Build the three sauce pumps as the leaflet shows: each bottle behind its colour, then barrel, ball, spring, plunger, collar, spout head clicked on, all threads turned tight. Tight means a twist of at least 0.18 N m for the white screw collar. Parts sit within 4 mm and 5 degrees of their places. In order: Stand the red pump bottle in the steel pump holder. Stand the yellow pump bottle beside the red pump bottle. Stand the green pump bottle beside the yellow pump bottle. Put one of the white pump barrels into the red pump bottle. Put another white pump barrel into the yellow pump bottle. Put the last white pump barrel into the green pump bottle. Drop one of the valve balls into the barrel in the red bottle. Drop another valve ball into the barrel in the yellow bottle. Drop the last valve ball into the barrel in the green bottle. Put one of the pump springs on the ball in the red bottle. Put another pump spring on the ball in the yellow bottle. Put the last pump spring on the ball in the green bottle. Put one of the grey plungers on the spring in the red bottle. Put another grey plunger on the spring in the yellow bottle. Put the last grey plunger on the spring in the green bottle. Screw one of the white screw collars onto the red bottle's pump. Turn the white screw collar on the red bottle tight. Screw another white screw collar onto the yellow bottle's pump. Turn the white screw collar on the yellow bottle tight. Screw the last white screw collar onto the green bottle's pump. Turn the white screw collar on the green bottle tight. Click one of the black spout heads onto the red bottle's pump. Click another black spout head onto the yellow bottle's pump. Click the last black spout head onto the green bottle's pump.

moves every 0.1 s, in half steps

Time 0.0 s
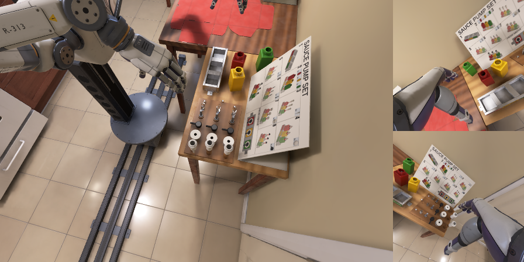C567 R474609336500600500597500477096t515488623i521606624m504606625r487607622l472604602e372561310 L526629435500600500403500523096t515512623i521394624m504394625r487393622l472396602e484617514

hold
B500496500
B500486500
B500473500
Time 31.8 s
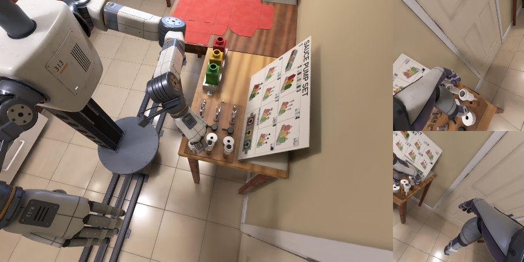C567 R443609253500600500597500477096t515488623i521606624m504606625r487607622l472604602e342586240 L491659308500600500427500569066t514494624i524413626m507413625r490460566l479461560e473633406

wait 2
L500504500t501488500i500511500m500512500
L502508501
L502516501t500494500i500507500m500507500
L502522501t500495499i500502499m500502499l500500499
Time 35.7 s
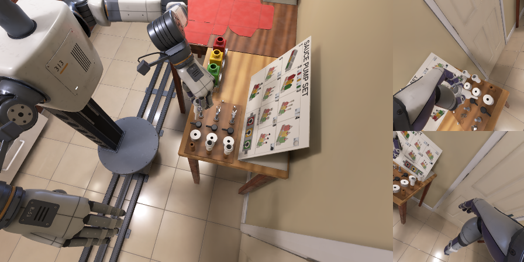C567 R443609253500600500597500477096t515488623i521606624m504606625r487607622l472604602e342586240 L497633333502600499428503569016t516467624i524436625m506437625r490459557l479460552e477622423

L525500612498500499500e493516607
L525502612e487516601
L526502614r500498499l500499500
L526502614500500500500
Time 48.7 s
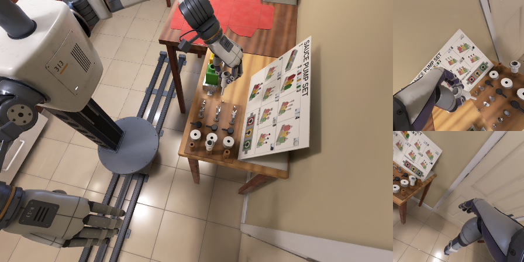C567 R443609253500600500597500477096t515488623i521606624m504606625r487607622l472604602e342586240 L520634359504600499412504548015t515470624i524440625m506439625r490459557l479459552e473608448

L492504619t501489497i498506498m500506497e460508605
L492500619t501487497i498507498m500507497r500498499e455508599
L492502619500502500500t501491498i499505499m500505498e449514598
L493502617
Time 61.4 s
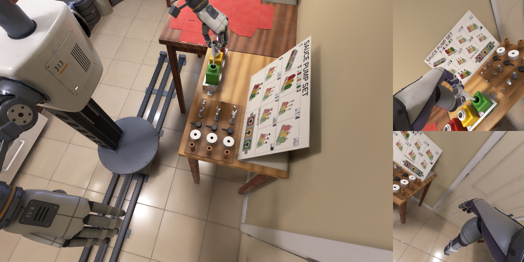C567 R443609253500600500597500477096t515488623i521606624m504606625r487607622l472604602e342586240 L513637393506600499412506548015t514470624i524441626m506439625r490457556l478458551e457615479

L500548500
L502560501
L502562501
L500554500e494514506
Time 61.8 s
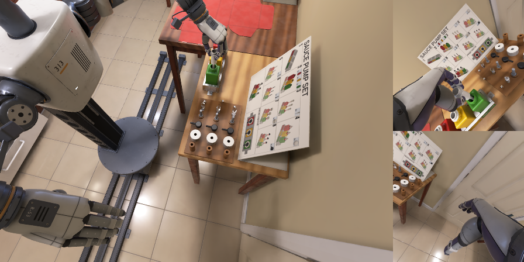C567 R443609253500600500597500477096t515488623i521606624m504606625r487607622l472604602e342586240 L513647393506600498412506548015t514470624i524441626m506439625r490457556l478458551e456620481

L500548500
L498546499
L499542502
L500534500
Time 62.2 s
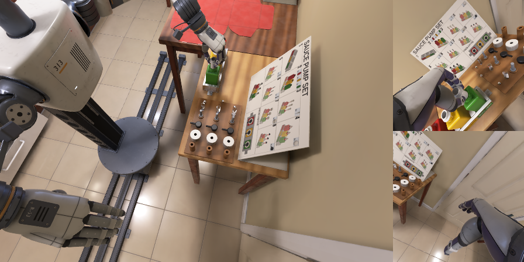C567 R443609253500600500597500477096t515488623i521606624m504606625r487607622l472604602e342586240 L513658393506600498412506548015t514470624i524441626m506439625r490457556l478458551e455622482

L500520500
hold
hold
Lt500490498i499507498m500504499
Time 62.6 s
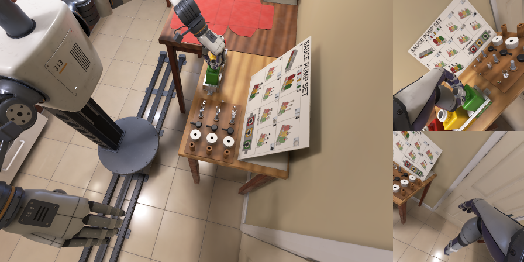C567 R443609253500600500597500477096t515488623i521606624m504606625r487607622l472604602e342586240 L512660393506600498412506548015t514470624i524441626m506439625r490457556l478458551e455623482

Lt500497499i500502499m500501499
Lt500501500i500499500m500499500
Lt501503500i500497500m500497500
Lt501505500i500495500m500495500
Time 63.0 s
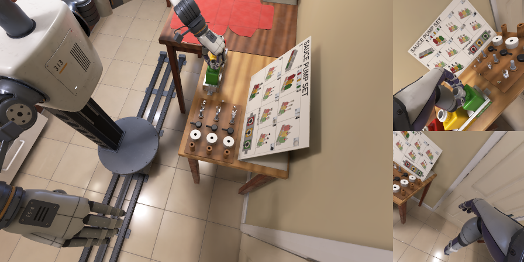C567 R443609253500600500597500477096t515488623i521606624m504606625r487607622l472604602e342586240 L513660393506600498412506548019t514472624i524439626m506437625r490457556l478458551e455623482

Lt501513500i501483500m500486500r500500503l501502504
Lt500511500i500486500m500489500r500501504l500501503
Lt500507500i500491500r501503505l501502506
Lt500499500m501498500r500502506
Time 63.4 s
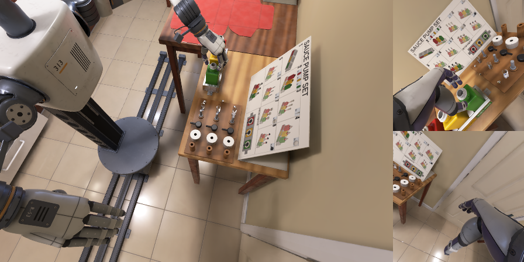C567 R443609253500600500597500477096t515488623i521606624m504606625r487607622l472604602e342586240 L513660393506600498412506548044t515483624i524424626m506425625r490459560l478460554e455623482

Lt500498500l500500503
Ll500500502
L500502500r500500502l500500502
L500504500r500500502l501501502
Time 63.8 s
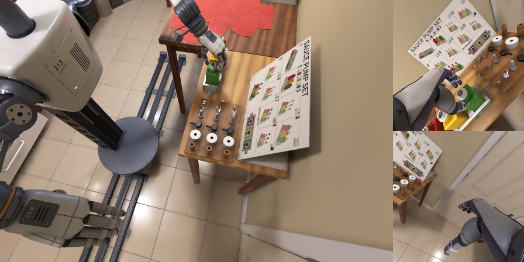C567 R443609253500600500597500477096t515488623i521606624m504606625r487607622l472604602e342586240 L513660393506600498412506548042t515482624i524425626m507425625r490460565l478461558e455623482

L500506500
hold
L500492500
L500476500
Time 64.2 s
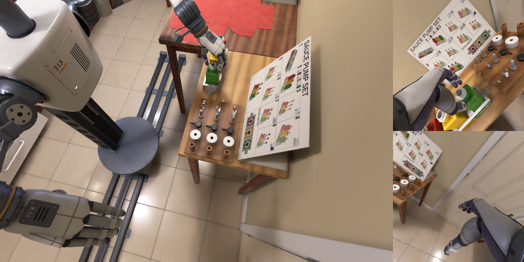C567 R443609253500600500597500477096t515488623i521606624m504606625r487607622l472604602e342586240 L513660393506600498412506548042t515482624i524425626m507425625r490460566l479461559e455624482

L500464500
L500464500
L500478500
hold
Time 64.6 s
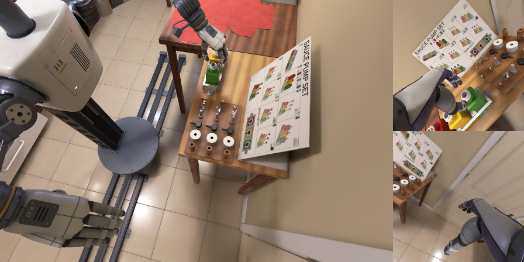C567 R443609253500600500597500477096t515488623i521606624m504606625r487607622l472604602e342586240 L512654393506600498412506548042t515482624i524425626m507425625r490460566l479461559e455622482

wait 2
Lt500501500i499499500m500501500
Lt500507501i498491501m499509497
Lt500518501i495480501m498524479
Lt500526500i495474499m499530459
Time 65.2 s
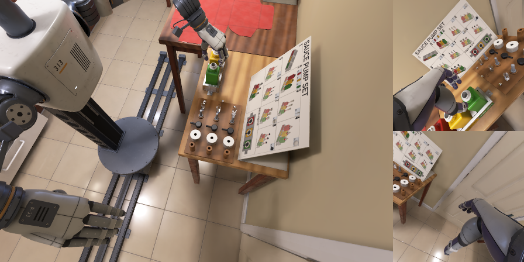C567 R443609253500600500597500477096t515488623i521606624m504606625r487607622l472604602e342586240 L513654393506600498412506548048t515488625i522416627m505436620r490460566l479461559e455622481

Lt500524498i494479497m501522458
Li495488496m501508474
Li497496498m501502490
Lm500500495
